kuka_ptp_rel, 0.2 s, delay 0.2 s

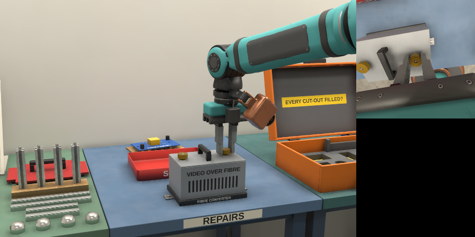R joints -6 -8 112 0 75 -167, 569 56 118, 1 0 -100, -11 -99 0, 23. Camera -357 670 454, 87 -45 -23, -46 -89 0

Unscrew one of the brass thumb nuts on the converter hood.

PTP_REL {A1 -0.04, A2 0.03, A3 0.04, A4 -0.10, A5 -0.07, A6 17.15}
GRIP(38.0)
